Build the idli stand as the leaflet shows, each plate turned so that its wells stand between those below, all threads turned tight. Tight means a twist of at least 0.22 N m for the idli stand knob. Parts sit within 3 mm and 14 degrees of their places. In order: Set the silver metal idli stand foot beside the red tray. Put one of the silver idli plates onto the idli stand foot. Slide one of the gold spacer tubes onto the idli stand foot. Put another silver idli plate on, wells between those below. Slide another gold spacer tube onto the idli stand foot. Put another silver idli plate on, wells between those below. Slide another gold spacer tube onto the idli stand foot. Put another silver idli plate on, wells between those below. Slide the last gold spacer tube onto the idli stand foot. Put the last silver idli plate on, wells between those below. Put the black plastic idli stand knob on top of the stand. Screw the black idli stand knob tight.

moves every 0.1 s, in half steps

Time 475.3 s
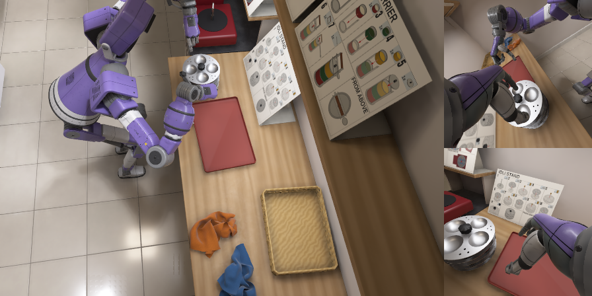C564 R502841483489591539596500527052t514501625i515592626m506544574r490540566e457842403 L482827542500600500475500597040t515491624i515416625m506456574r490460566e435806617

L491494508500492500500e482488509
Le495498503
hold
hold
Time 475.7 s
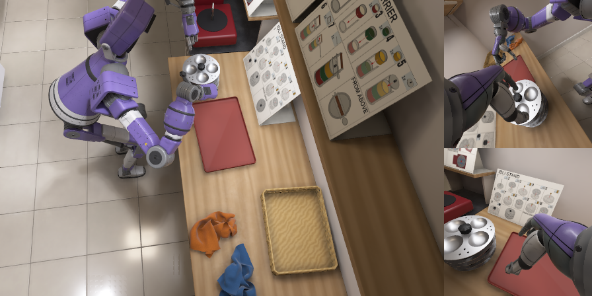C564 R503841483489591539596500527052t514501625i515592626m506544574r490540566e457842403 L481827543500600500473500596040t515491624i515416625m506456574r490460566e432805618

hold
hold
hold
hold
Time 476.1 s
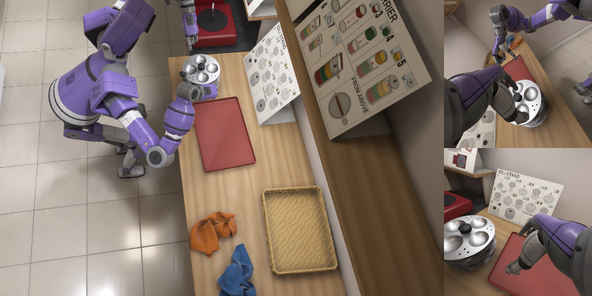C564 R503841483489591539596500527052t514501625i515592626m506544574r490540566e457843403 L481827543500600500473500596040t515491624i515416625m506456574r490460566e432805618

hold
hold
hold
hold
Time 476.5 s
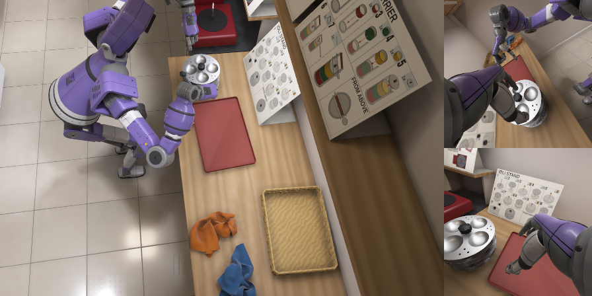C564 R503841483489591539596500527052t514501625i515592626m506544574r490540566e457843403 L481827543500600500473500596040t515491624i515416625m506456574r490460566e432805618

done
